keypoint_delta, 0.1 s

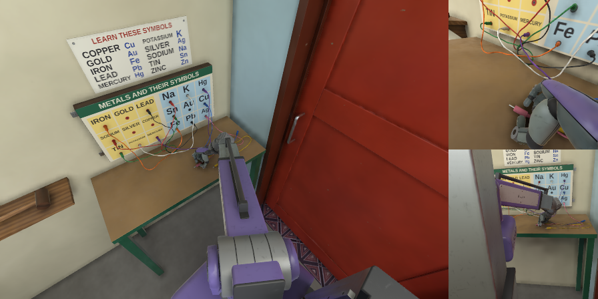R -136 855 653, -26 90 -36, -72 7 69, 7, tips 18 29 104, 18 66 105, 6 35 84, -9 31 76, -18 32 67. Base. Camera 855, 0 74 67, 100 0 0

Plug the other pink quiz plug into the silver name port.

R500490499496500504503499498t500500500i500500500m500501503r500501502l500500503 B500500500
